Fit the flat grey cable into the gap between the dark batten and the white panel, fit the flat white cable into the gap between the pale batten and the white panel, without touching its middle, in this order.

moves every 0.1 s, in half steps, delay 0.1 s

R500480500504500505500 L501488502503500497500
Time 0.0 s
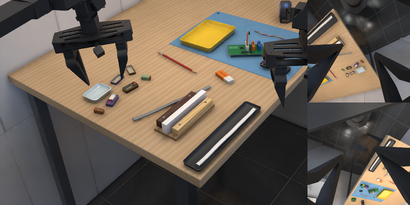C537 R561616403501600500400501503066 L467618431500600499400500503066

L501494507503504497500
L504502517503508497493
L507518533502520496500
L511540548499534496491
L516560562498548494500
L520578574495558494493
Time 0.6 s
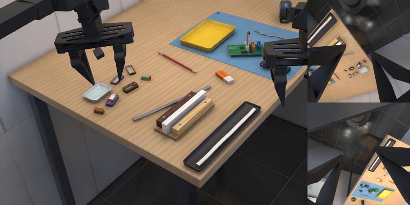C537 R561616403501600500400501503066 L468621434501600498401501513052

L522590583494566492500
L523600587492570494493
L522602586492570494500
L521602584492570494494
L520598583492568494500
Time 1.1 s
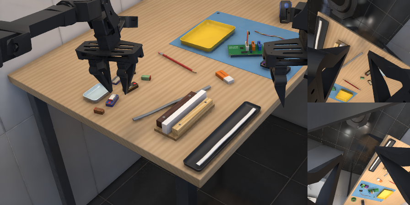C537 R561616403501600500400501503066 L472639449501600491417506556038

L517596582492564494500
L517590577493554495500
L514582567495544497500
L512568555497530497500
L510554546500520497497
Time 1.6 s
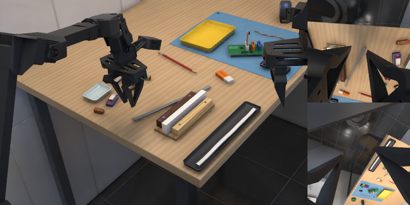C537 R561616403501600500400501503066 L475658463499599485448513585032

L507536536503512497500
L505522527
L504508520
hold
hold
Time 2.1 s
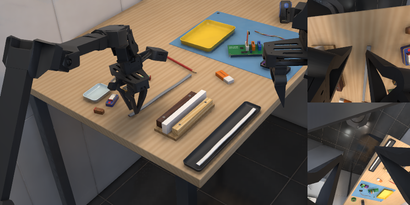C537 R561616403501600500400501503066 L477668468498599483457514589029

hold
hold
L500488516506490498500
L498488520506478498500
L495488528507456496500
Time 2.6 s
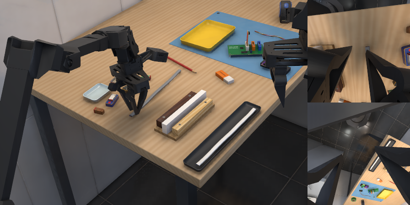C537 R561616403501600500400501503066 L477668468498599483457514589029

L494486534509444498500
L494486534510446497500
L495486528509456498500
L497488521
hold
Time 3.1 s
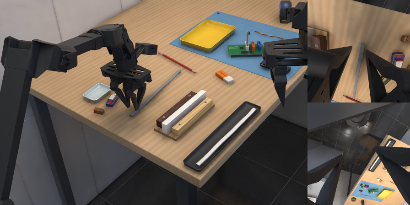C537 R561616403501600500400501503066 L476668472503599487431512571029

L500488513505494496500
L502488512
hold
L502488509503498497497
L499494506503496497497
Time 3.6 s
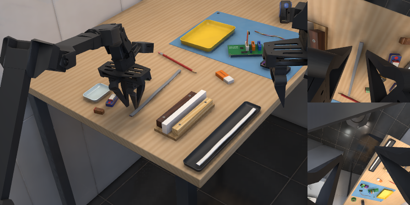C537 R561616403501600500400501503066 L475668473504599487427512568029

L498502501503496497496
L498514501502492496500
L499522498502492496500
L498524501502492496500
L500524503
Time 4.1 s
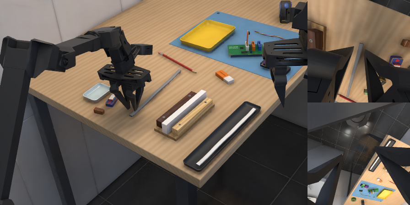C537 R561616403501600500400501503066 L475670473506599488426512566022

L500518503503498497500
L501512504
hold
hold
L500500503502500499478
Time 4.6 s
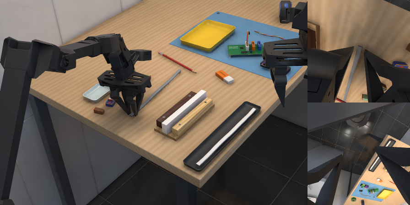C537 R561616403501600500400501503066 L475674473507599489425513565022

hold
L501498502
hold
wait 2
L504470505508500501500
L507442505517500504500
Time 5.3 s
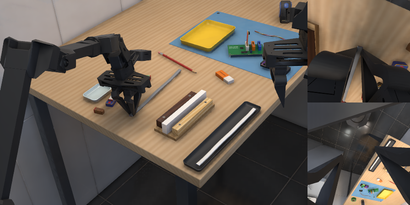C537 R561616403501600500400501503066 L475674473507599489425513565008

L507416502529502510500
L512394498540502516500
L520376496552504524500
L528376487557504533500
L537388472562506542500
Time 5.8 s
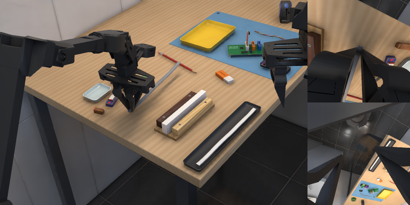C537 R561616403501600500400501503066 L475667470494600504424493565008

L543402461564506551500
L547412453565506555500
L547420447563506557500
L546440443558508561500
L546462443553508560500
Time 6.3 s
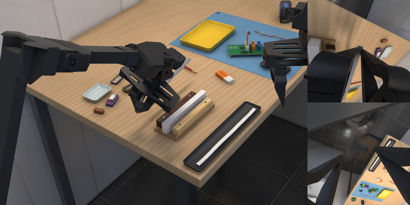C537 R561616403501600500400501503066 L481658461459583538438444554008

L547476447546506555500
L545496454538504549500
L537498464528504537500
L529496476521504525500
L519492489514502514500
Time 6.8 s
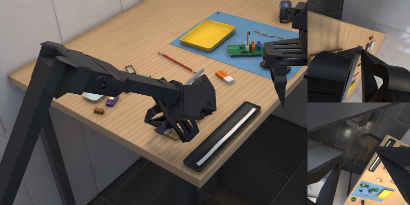C537 R561616403501600500400501503066 L489656452437552558463415537008

hold
hold
hold
L507492502502502506500
L506494501500502513500
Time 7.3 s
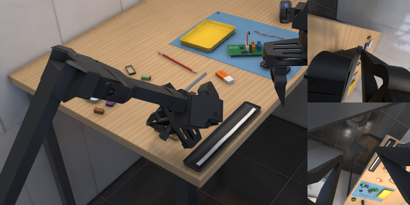C537 R561616403501600500400501503066 L490656450435547560468412535008

L506496498498504520500
L506496498498504523500
L507486499498510517500
L507478502498512510500
L505484503495508509500
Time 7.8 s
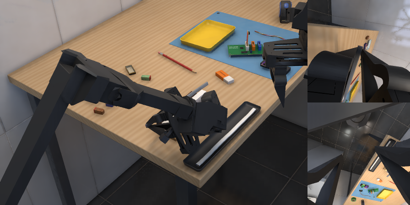C537 R561616403501600500400501503066 L490657450431540561481410538008

L503494503491502511500
L506496501491498511500
L509500498492494509500
L509502498495494504500
L510504499500494497500
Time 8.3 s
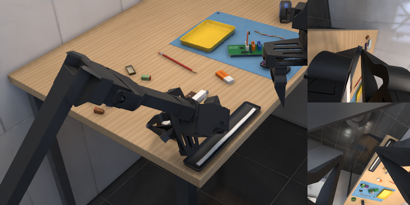C537 R561616403501600500400501503066 L490657449429539558488411544008

L506504501501498492500
L501502502501498486500
L500502503502498477500
L501500504501498473500
L502494506501498470500
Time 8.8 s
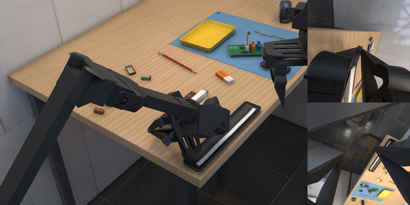C537 R561616403501600500400501503066 L490662449430544556481412544009

L504486507501500470500
L504486507502500475500
hold
hold
hold
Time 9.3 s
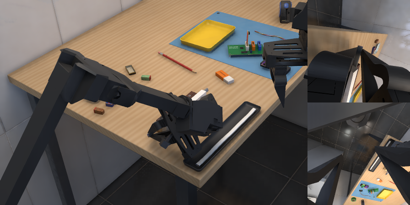C537 R561616403501600500400501503066 L490664449435552555470416545008

L506474508504500492510
L506474508503500495508
hold
hold
L505472506505500493500
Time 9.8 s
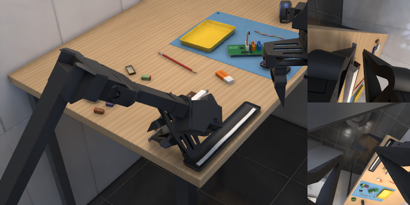C537 R561616403501600500400501503066 L490664449435553555470416545016

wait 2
L511462504
L517450502
L525436495506500492500
L532420489
L541406481504500483500
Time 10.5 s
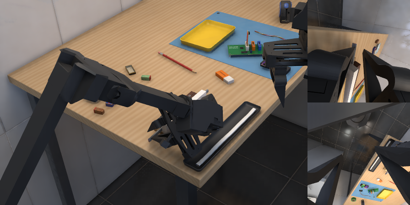C537 R561616403501600500400501503066 L490664448435553554471416546016

L548400473498498476505
L558408467488498463500
L566424460479500453503
L573442457472500442500
L578460453466498435504
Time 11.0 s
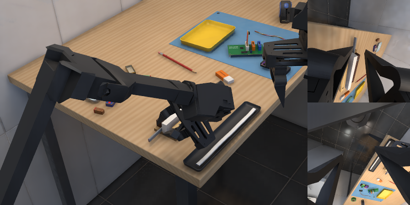C537 R561616403501600500400501503066 L497655442440564549461424552024

L577474449463498434500
L571486448463498437500
L562508453466498447500
L555528459471498456500
L543536467482498469500
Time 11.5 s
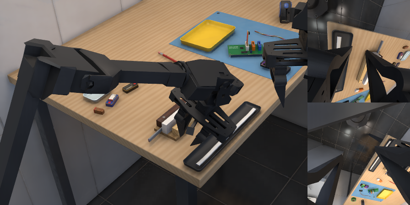C537 R561616403501600500400501503066 L510658431467591526439459568028

L535534476489498478500
L524530482
L517524489496500493500
hold
L507506496
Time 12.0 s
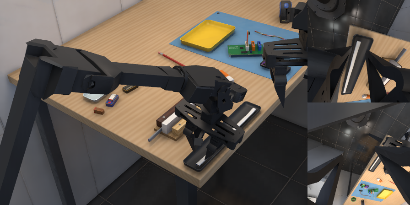C537 R561616403501600500400501503066 L516666426480597516434475570028

hold
hold
L500502503500502500500
L497506505500502500492
L495514509
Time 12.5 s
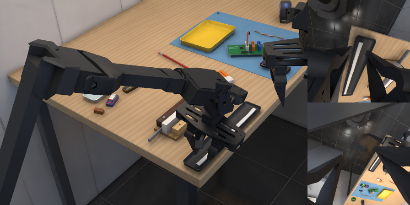C537 R561616403501600500400501503066 L516667426481597516434475571028

L492520512498502501500
L492524512
L495524509500504500500
L496520508
L498514507503502500500
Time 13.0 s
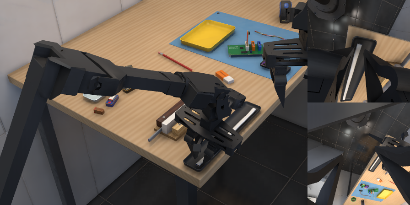C537 R561616403501600500400501503066 L515671427480597515435476572020

hold
hold
hold
L500504503500500500479
hold
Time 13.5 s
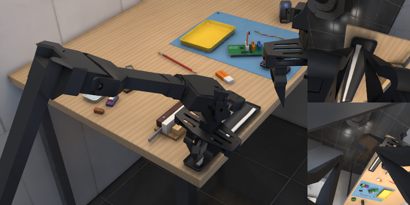C537 R561616403501600500400501503066 L515672427481597516435475572020

hold
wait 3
L502478506501500492500
L502452509500500484500
L498432510497502474500
L495412512490502464500
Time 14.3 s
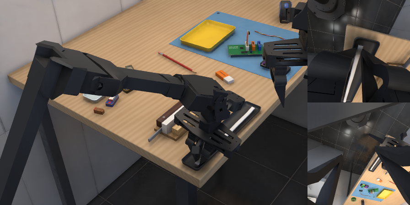C537 R561616403501600500400501503066 L515672427481597515436477573008

L490402519480500451500
L480408522471500443500
L465434524460498442500
L458456525451498442500
L456458532447498440500
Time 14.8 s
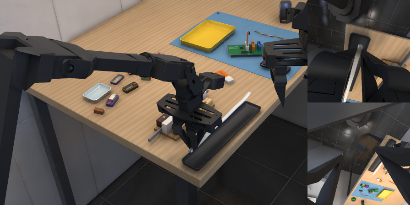C537 R561616403501600500400501503066 L511664428506600496435507576008

L460452539446498436500
L459462542445498437500
L459476545444498440500
L459488542445498447500
L461496538452498455500
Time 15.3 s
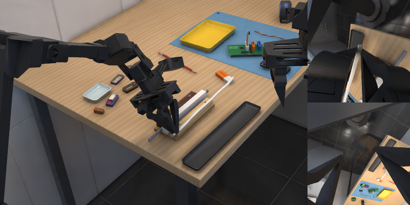C537 R561616403501600500400501503066 L502659434542581460449558564008

L470500530463498465500
L480500522475498476500
L490496516486500486500
hold
hold
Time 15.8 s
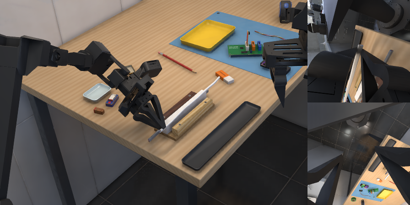C537 R561616403501600500400501503066 L496661438557558442463581545008

hold
L498492510495500497500
L495496509487498497500
L491500511480498498500
L491498511479496500500
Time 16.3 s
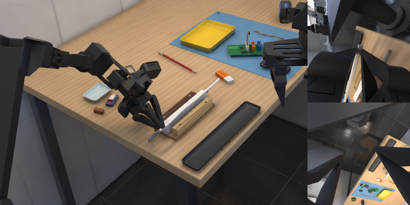C537 R561616403501600500400501503066 L496661438557555439464583541008

L493488511486492502500
L496478511494490502500
L499482508494492505500
L499492506491498508500
L499496506489500509500
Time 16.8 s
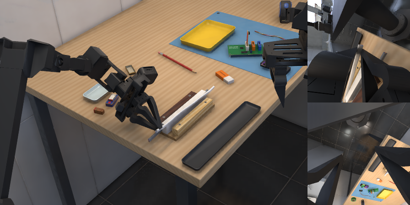C537 R561616403501600500400501503066 L494662439558550436460586530008

L499500506491502508500
L501504507
L502508509501502502500
L499514506505502496500
L497516503506500495500
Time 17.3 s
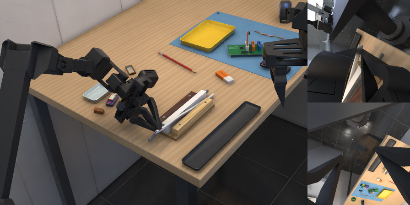C537 R561616403501600500400501503066 L494663440556549433456586525008

L498508504515502496500
L499498506523504499500
L501494507528504503500
L504488507531504506500
L505476509527502504500
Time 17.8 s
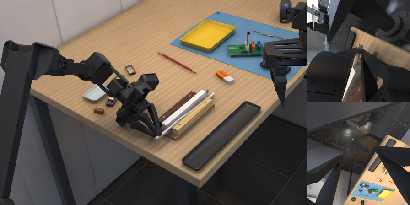C537 R561616403501600500400501503066 L493668439555553435458584533009

hold
L506468510
hold
L506466510509500498510
L506466510509500498508
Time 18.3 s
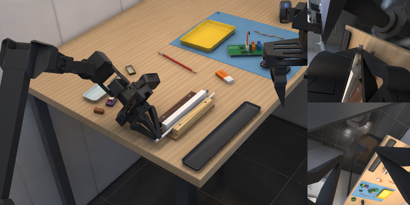C537 R561616403501600500400501503066 L493670439553559439457581540009

hold
hold
hold
hold
L502460514
L497452521
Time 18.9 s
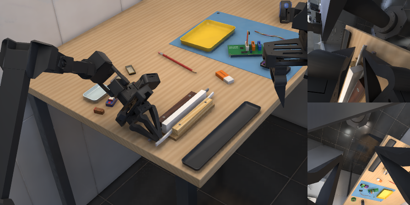C537 R561616403501600500400501503066 L493670439552559439456581540016

L488436529510500497500
L480420535510498497503
L472402526514498501503
L469386513519500507504
L468374496533500517500
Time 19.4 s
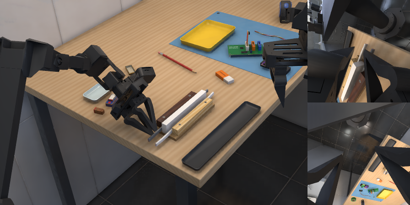C537 R561616403501600500400501503066 L490664441552560439455580540023

L465368477543502527505
L465370467552502534500
L465378461554502536500
L472398466546502530500
L479422475535502520500
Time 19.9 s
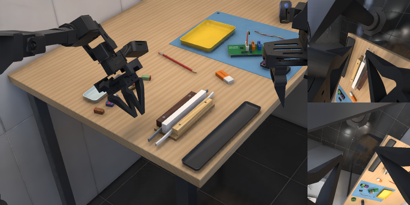C537 R561616403502600500400502503066 L482647436536582455440557556028

L488444486
hold
hold
hold
hold
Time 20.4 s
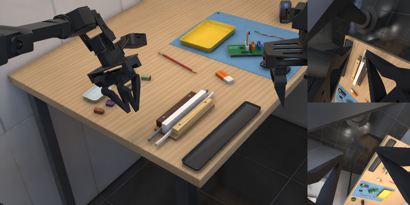C537 R561616403502600500400502503066 L480642434529588462437547562028

hold
hold
hold
hold
hold
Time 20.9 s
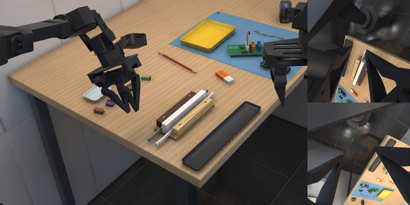C537 R561616403503600500400503503066 L480642434529588462437547562028

hold
hold
hold
hold
hold
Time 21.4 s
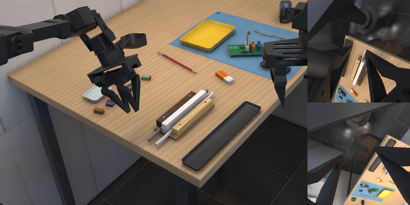C537 R561616403503600500400503503066 L480642434529588462437547562028

done
